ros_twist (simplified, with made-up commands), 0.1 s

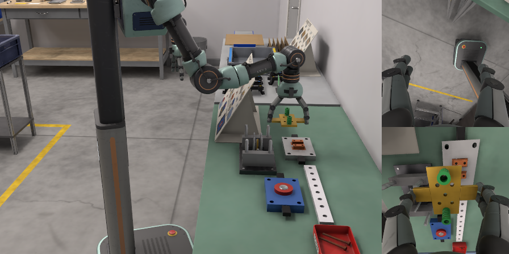R 524 -290 146, 1 0 -100, 94 -33 1, 115, tips 0 -67 147, 12 66 148, -12 66 148. L 254 370 154, 0 0 -100, 0 -100 0, 126, tips 0 75 145, 12 -74 147, -12 -74 147. Base. Camera -177 -1666 783, 21 89 -40, 97 -24 -2

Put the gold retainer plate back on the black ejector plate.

right_twist: {linear: {x: -0.213, y: -0.041, z: -0.001}, angular: {x: 0.00, y: 0.00, z: 0.00}}
right_gripper: {position: 0.100}
right_thumb: {thumb_x: 0.000, thumb_y: 0.000, thumb_z: 0.000}
right_index: {index_x: 0.000, index_y: 0.000, index_z: 0.000}
right_middle: {middle_x: 0.000, middle_y: 0.000, middle_z: 0.000}
left_twist: {linear: {x: -0.003, y: -0.001, z: 0.001}, angular: {x: 0.00, y: 0.00, z: 0.00}}
left_gripper: {position: 0.126}
left_thumb: {thumb_x: 0.000, thumb_y: 0.000, thumb_z: 0.000}
left_index: {index_x: 0.000, index_y: 0.000, index_z: 0.000}
left_middle: {middle_x: 0.000, middle_y: 0.000, middle_z: 0.000}
cmd_vel: {linear: {x: 0.000, y: 0.000}, angular: {z: 0.00}}
